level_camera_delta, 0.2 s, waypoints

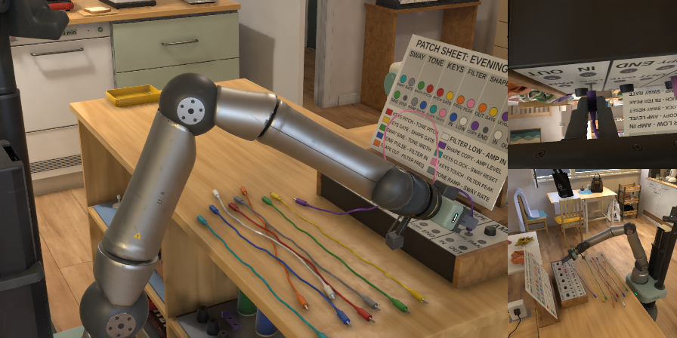R 399 585 1144, 76 50 42, -48 0 88, 11. Base. Camera 677, 0 39 92, 100 0 0

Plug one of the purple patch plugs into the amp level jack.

R500504500500500501490 B500500500
